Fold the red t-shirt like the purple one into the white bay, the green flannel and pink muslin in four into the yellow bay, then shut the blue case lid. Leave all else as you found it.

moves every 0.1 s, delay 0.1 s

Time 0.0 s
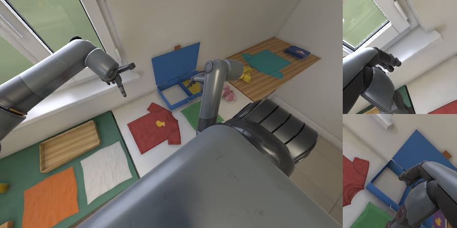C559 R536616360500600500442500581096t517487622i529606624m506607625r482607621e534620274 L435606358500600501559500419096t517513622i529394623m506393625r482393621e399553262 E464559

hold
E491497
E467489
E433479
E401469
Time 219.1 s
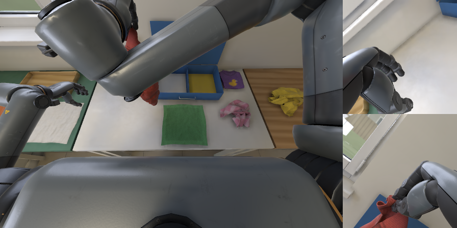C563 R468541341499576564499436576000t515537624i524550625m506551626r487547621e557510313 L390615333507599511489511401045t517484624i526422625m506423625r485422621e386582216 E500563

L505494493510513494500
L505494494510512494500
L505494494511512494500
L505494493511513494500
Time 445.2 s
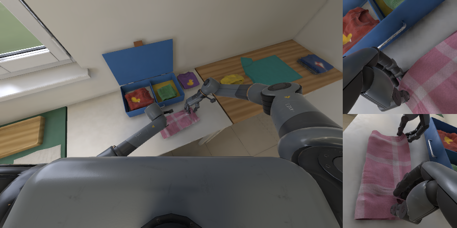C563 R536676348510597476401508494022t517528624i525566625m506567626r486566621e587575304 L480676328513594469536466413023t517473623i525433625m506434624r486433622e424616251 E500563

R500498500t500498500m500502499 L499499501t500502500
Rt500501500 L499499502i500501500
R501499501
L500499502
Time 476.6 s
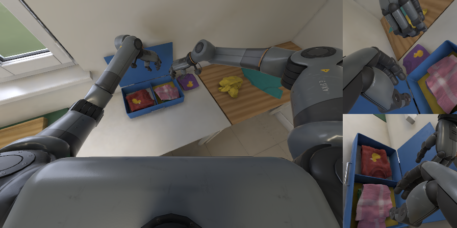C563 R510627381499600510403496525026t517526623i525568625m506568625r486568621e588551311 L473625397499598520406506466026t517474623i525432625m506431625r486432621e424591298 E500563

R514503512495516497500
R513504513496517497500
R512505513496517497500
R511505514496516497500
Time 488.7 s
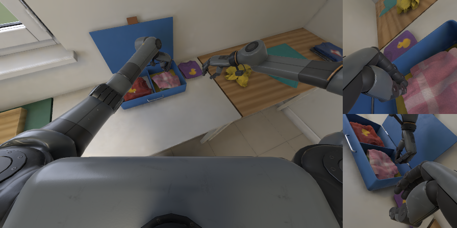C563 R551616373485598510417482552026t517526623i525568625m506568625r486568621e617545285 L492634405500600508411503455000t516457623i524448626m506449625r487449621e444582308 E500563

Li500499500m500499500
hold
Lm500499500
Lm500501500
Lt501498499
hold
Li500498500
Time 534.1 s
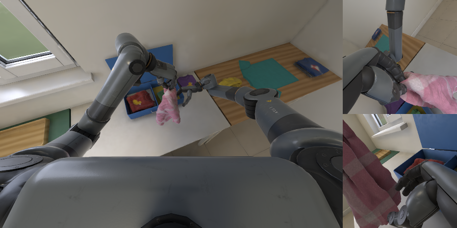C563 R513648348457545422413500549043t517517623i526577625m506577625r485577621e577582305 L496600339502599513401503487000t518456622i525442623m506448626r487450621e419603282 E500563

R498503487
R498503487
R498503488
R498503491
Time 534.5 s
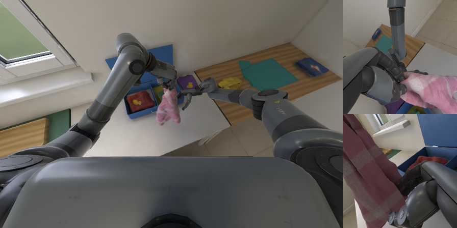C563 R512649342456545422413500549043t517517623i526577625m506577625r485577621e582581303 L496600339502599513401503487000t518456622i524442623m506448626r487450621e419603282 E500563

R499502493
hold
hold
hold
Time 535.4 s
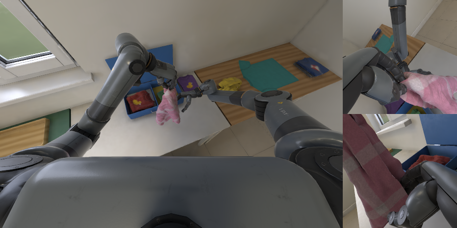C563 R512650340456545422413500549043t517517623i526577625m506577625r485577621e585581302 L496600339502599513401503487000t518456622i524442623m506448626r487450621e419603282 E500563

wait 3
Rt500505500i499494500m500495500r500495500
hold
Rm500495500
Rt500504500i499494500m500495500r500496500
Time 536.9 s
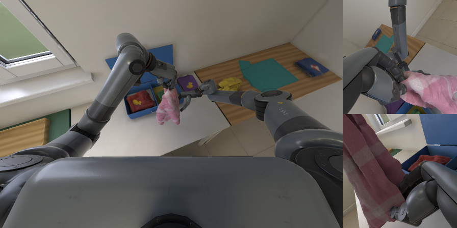C563 R512650340456545422413500549016t517528623i525559625m506562625r486564621e585581302 L496600339502599513401503487000t518456622i524442623m506448626r487450621e419603282 E500563

Rt500504500i500496500m500495500r500496500
Rt500504500i500495500m500495500r500496500
Rt500504500i499494499m500495500r500496500
Rt500504500m500494500r500496500
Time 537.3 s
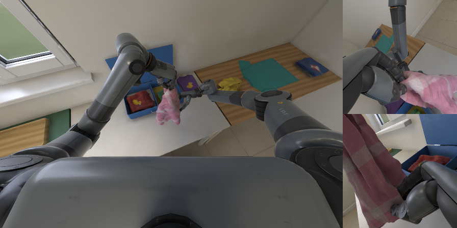C563 R512650340456545422413500549005t517532623i524553625m506556625r486559621e585581302 L496600339502599513401503487000t518456622i524442623m506448626r487450621e419603282 E500563

Rt500504500m500494500r500496500
Rt500505500m500494499r500495500
Rt500506500r500495500
Rt500507500r500495500
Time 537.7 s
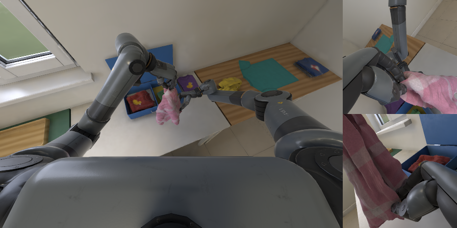C563 R512650340456545422413500549000t517535624i524550625m506549625r487554621e585581302 L496600339502599513401503487000t518456622i525442623m506448626r487450621e419603282 E500563

Rt501507498i500496499r500495500
Rt502519493i499488495m500494497
Rt504530486i498481491m500491495
Rt505534484i498480490m500490495
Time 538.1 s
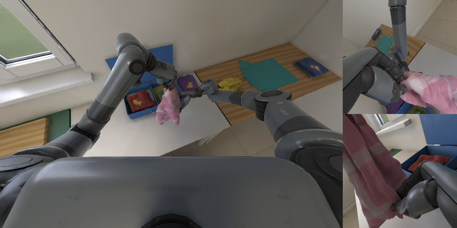C563 R512650340456545422413500549000t516537624i524550625m506547624r487548621e585581302 L496600339502599513401503487000t518456622i524442623m506448626r487450621e419603282 E500563

hold
Rt505532485
hold
hold
hold
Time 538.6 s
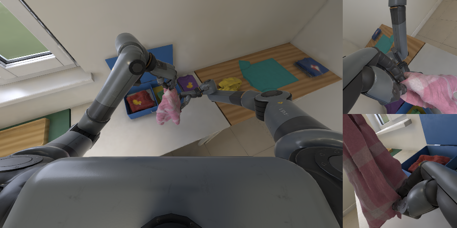C563 R512650340456545422413500549000t516539624i524549624m506547625r487548621e585581302 L496600339502599513401503487000t518456622i524442623m506448626r487450621e419603282 E500563

hold
hold
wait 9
R502499500501501499500 L498500499500497499500
R504498502502502498500 L496501499500494499500
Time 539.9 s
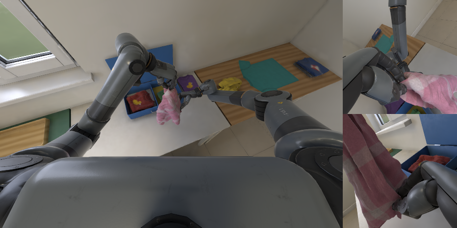C563 R512650340456545422413500549000t516539624i524549624m506547625r487548621e585581302 L496600339502599513401503487000t518456622i524442623m506448626r487450621e419603282 E500563

R505496503503504498500 L495502498500491498500
R506494503504505497500 L494502497500488498500
R507494504504506496500 L493502497499487498500e500509484
R507493505504506496500 L493503497499487497500
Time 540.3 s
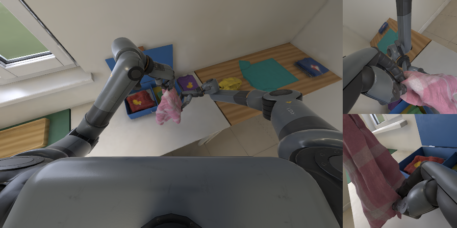C563 R514649341454550427415501553000t516539624i524549624m506547625r487548621e590578301 L494601339503599513404506473000t518456622i524442623m506448626r487450621e417605277 E500563

R507493504504506497500 L493504498500487497500
R507493504504506497500 L493503498500487498500
R506493504504506496500 L493503498499486498500
R506492504505506496500 L493503497499486498500
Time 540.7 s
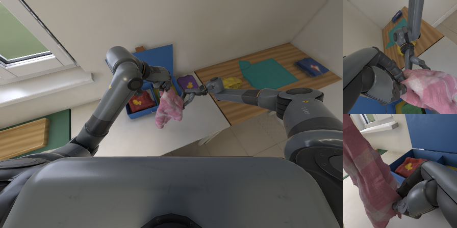C563 R517646343451557434421502561000t516539624i524549624m506547625r487548621e598573298 L491602338504599513411510455000t518456622i525442623m506448626r487450621e417608270 E500563

R506492504505506497500 L494504497500487498500
R506492504504506497500 L494504498500487498500
R506492504504506496500 L494504498499487497500
R506491504504506496500 L494504498499487497500
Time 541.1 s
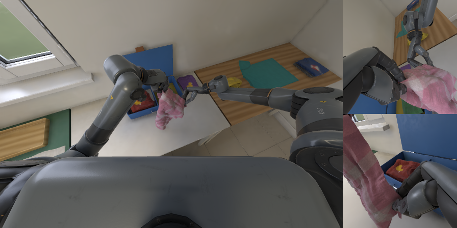C563 R519643346448564443427502568000t516539624i524549624m506547625r487548621e604569295 L488604337505599513423512437000t518456622i525442623m506448626r487450621e417611264 E500563

R506491504504506497500 L494504498500487498500
R505491503504506497500 L495504498500487498500
R505491503504506496500 L495504498499486498500
R505490504504506496500 L495505498499487498500
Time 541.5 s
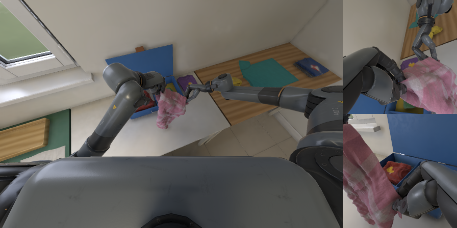C563 R522639348447570452434501575000t516539624i524549624m506547625r487548621e609564292 L486606336506599514438515423000t518456622i525442623m506448626r487450621e419613257 E500563

R505491503504506496500 L495505499500487498500
R505490503504506497500 L495505499500487497500
R505489504505505497500 L495505498499487497500
R505489504505505496500 L495505498499487498500
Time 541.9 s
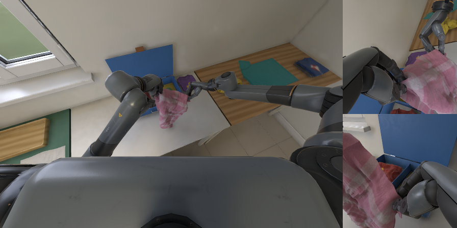C563 R524635350447576462441500581000t516539624i524549625m506547625r487548621e613558289 L484608336508599514456516412000t518456621i525442623m506448626r487450621e421615252 E500563

R504489503504506496500 L496506498499486498500
R504489503504506497500 L496506499500486498500
R504487504504506497500 L495506499500487498500
R504487504504506496500 L495506499499487497500
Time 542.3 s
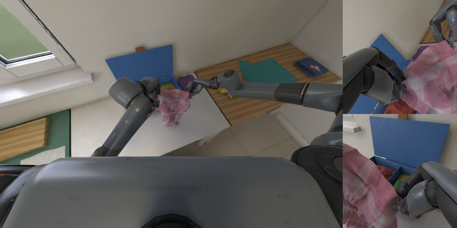C563 R526630352449581472448497585000t516539624i524549625m506547624r487548621e615553287 L482610335508599514476516404000t518456621i525442623m506448626r487450621e424617247 E500563

R504487503504506496500 L496506498499487497500
R504487503504506496500 L496506498500487498500
R504486503504506497500 L496507499500487498500
R504486503504506497500 L497507499499487498500
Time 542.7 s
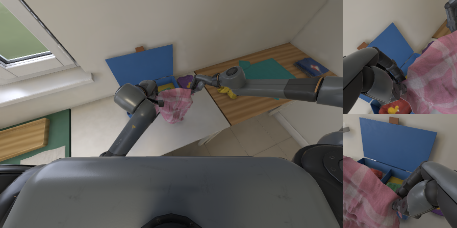C563 R528625354452586482456494590000t516539624i524549625m506547625r487548621e617545285 L480613335510598516496516401000t518456621i525442623m506448626r487450621e428618242 E500563

R503486504504505496500 L497507499499486498500
R503485504505505496500 L496507499499487498500
R502488503504505497500 L497506499500490498500
R501492502502503498500 L498504499500493499500
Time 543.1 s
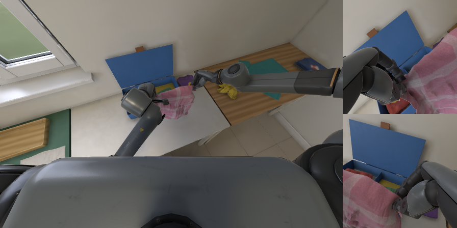C563 R529619355455589492463490593000t516539624i524549625m506547624r487548621e617536285 L478616334510598516517514402000t518456621i525442623m506448626r487450621e433619239 E500563

R501496501 L499502500500496499500
R501499500500501499500
L500500500
hold
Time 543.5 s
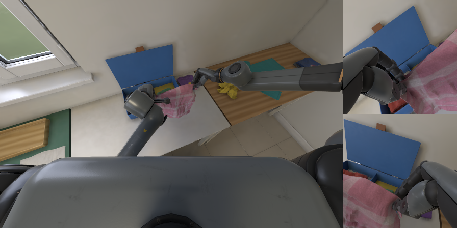C563 R530617356457590495466489593000t516539624i524549625m506547624r487548621e616532285 L478617334511598517524514404000t518456621i525442623m506448626r487450621e434619238 E500563

hold
hold
hold
L499500500
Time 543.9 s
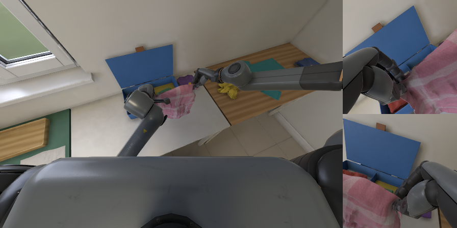C563 R530617356457590495466489594000t516539624i524549625m506547624r487548621e616532285 L478617334511598517524514404000t518456621i525442623m506448626r487450621e434619238 E500563

hold
hold
hold
hold
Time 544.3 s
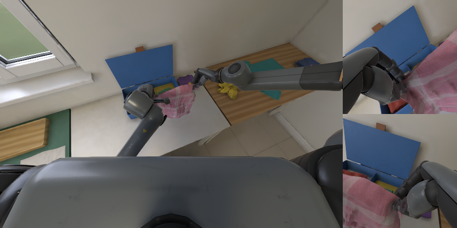C563 R530617356457590495466489594000t516539624i524549625m506547624r487548621e616532285 L477617334510598517524514404000t518456621i525442623m506448626r487450621e434619238 E500563

hold
hold
hold
hold
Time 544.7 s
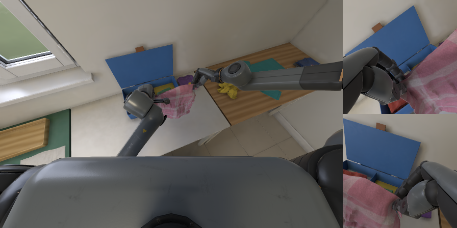C563 R530617356457590495466489594000t516539624i524549625m506547624r487548621e616532285 L477617334510598517524514404000t518456621i525442623m506448626r487450621e434619238 E500563

hold
hold
hold
hold
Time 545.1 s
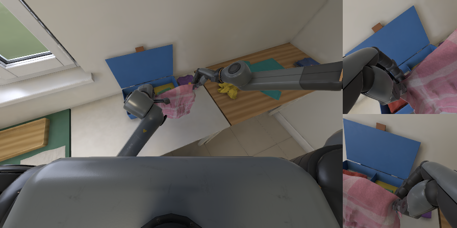C563 R530617356457590495466489594000t516539624i524549625m506547624r487548621e616532285 L477617334510598517524514404000t518456621i525442623m506448626r487450621e434619238 E500563

hold
hold
hold
hold
R500503502 L498504501
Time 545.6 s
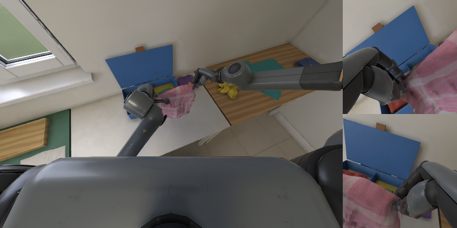C563 R530617356457590495466489594000t516539624i524549625m506547624r487548621e616532285 L477617334510598517524514404000t518456621i525442623m506448626r487450621e434619238 E500563

R500506505 L497509503
R500510505 L497513504
R500513504 L497516503499500500500
R501515500 L498517500
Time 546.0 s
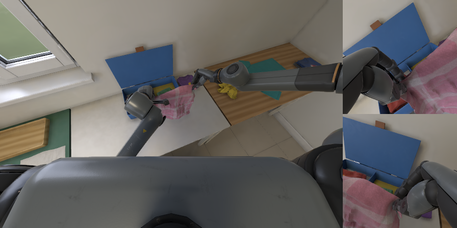C563 R530620358457590495466489594000t516539624i524549625m506547624r487548621e615534286 L476622336510598517524514404000t518456621i525442623m506448626r487450621e433619236 E500563

R502514497500500499500 L500516496499500500500
R503514493499499498500 L503515492499500500500
R504514489 L504514490499500499500
R505514487500500499500 L505515487
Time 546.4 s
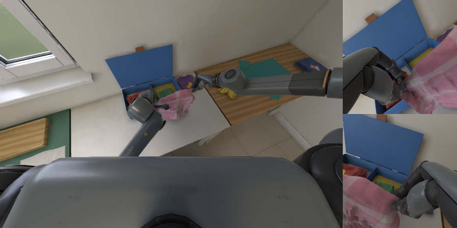C563 R531627356459591493465491593000t516539624i524549625m506547624r487548621e615539287 L477629333511598515524512404000t518456621i525442623m506448626r487450621e432618233 E500563

R506514486500500499500 L506514486499500500500
R507514485499500498500 L506514485498500500500
R507514484499499498500 L507514484
R506514484 L507514483498500500500
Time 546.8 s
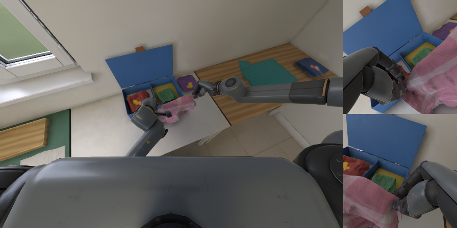C563 R534633350461592493465492593000t516539624i524549625m506547624r487548621e617541284 L480635327511598513524510403000t518456621i525442623m506448626r487450621e431617226 E500563

R506514483499500499500 L507513483498501499500
R507514484499500498500 L506513484
R507514485 L506513485499500500500
R506514486499499499500 L506514486498500500500e496496491
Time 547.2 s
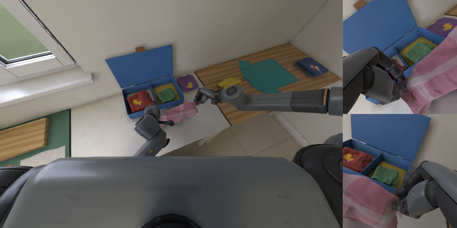C563 R537639343463592492464494593000t516539624i524549625m506547624r487548621e620544281 L483641320512599511523508403000t518456621i525442623m506448626r487450621e431615220 E500563

R505514487499499499500 L506514487e496496492
R505514488499499499500 L505515487498500499500e497497491
R505515487499500499500 L505514487
R505514487499500498500 L505514487499500500500
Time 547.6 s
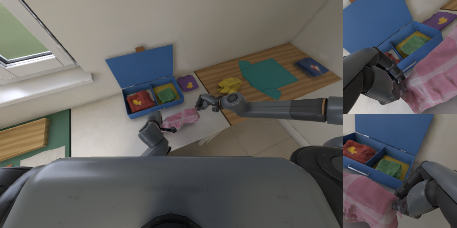C563 R539645337464593490463496593000t516539624i524549625m506547624r487548621e621549277 L485647314513599508523505403000t518456621i525442623m506448626r487450621e430614216 E500563

R505513487 L505514487499501500500
R505514487499499499500 L505514487498501500500
R506515487 L505514487498500499500
R505514487499500499500 L505513488
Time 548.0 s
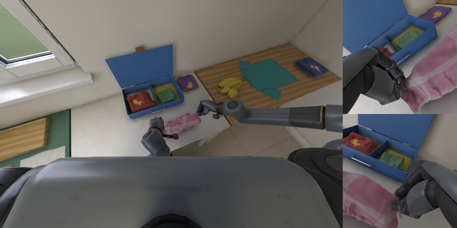C563 R541652331466593489462497592000t516539624i524549625m506547625r487548621e622552274 L488654308513599506522503403000t518456621i525442623m506448626r487450621e429612212 E500563

R506514487499500498500 L505514487499500500500
R505513487 L505515486498500500500
R505513487499499499500 L505513488
R504511489 L504511490499500499500
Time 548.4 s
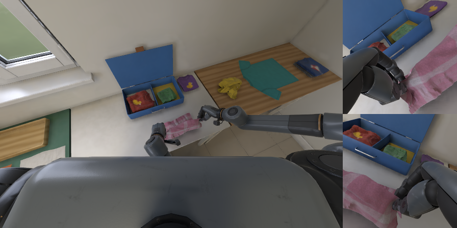C563 R544658325468594488462499592000t516539624i524549625m506547625r487548621e623556270 L490660303513599504523501403000t518456621i525442623m506448626r487450621e430611209 E500563

R503508493499500499500 L503507492
R502504496 L501504496499501500500
hold
hold
